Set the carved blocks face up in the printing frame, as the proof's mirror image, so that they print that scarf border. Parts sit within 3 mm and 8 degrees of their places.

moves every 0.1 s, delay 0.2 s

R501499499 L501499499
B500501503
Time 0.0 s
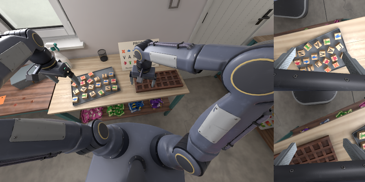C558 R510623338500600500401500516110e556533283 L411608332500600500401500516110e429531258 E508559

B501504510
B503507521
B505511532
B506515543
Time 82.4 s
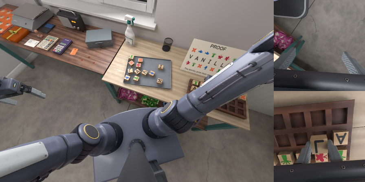C564 R622662326500600500408500539036e585541298 L381606293500600500403500477110e426529232 E486566

hold
R499499500
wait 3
R499506499
R499513499
R499515499
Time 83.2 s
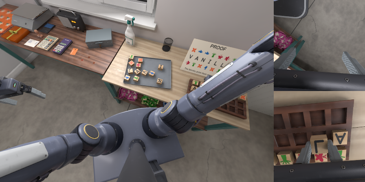C564 R622662326500600500408500539036e585541298 L381606293500600500403500477110e426529232 E486566

R500511500
R500509500
R500508500
R500506499
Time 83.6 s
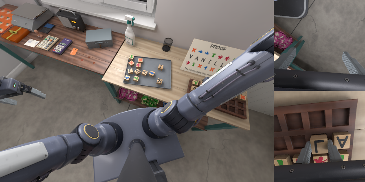C564 R621667326500600500408500539036e587543300 L381606293500600500403500477110e426529232 E486566

R500504499500500500510
R500502499500500500506
hold
hold
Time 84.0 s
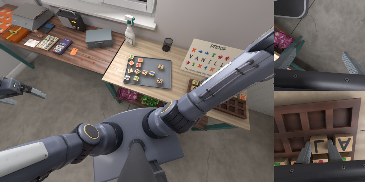C564 R621670326500600500408500539036e589545302 L381606293500600500403500477110e426529232 E486566

hold
hold
R500497500
R500489500
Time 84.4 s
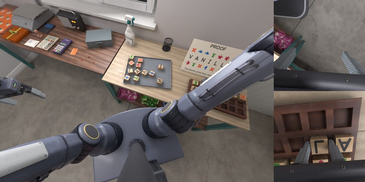C564 R621671326500600500408500539042e589545302 L381606293500600500403500477110e426529232 E486566

R499481500
R495477500500501500500
R489478503500502500507
R476483508500505500500
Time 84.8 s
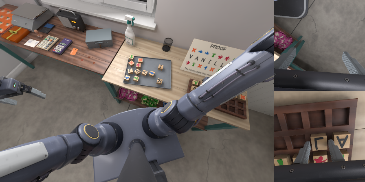C564 R621666326500600500408500539042e587543300 L381606293500600500403500477110e426529232 E486566

R463489512500507500500
R450495517500510500500
R443499520500512500500
R441501520500513500500
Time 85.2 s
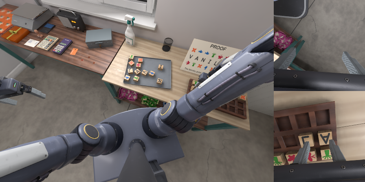C564 R610660331500600500411500546049e581538296 L381606293500600500403500477110e426529232 E486566

R440501520500514501500
R440500520500514501500
R440500521500514501500
R440500521500514500500
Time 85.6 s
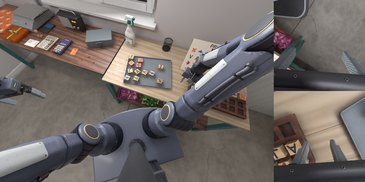C564 R586660340500600500421500561049e575536298 L381606293500600500403500477110e426529232 E486566

R439501521500514500500e480502520
R440500520501513501500
R440500520501513501500
R438500521500514501500
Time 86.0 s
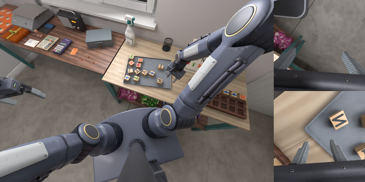C564 R559660350500600500436501576049e565536308 L381606293500600500403500477110e426529231 E486566

R440501521500514500500
R440500521500514500500
R440500520501513501500
R441500520501513501500
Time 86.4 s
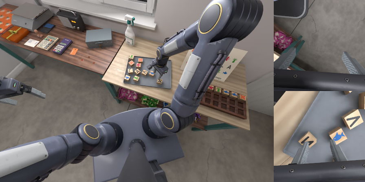C564 R534661359501600500452501587049e550538317 L381606293500600500403500477110e427529231 E486566

R440500521501513501500
R440500520500513500500
R441501520500513500500
R449504517500512501500
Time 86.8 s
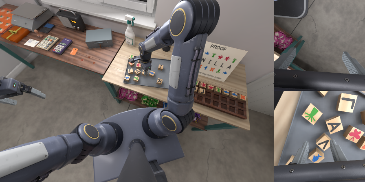C564 R512661367500600500466500594049e538541322 L381606293500600500403500477110e427529231 E486566

R458507514500511501500
R471510510501507501500
R481511507501504500500
R492508503
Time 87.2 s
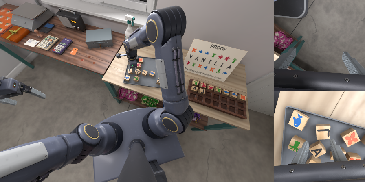C564 R493663374500600499482501598049e522548326 L381606293500600500403500477110e427529231 E486566

R498503501
hold
hold
hold
hold
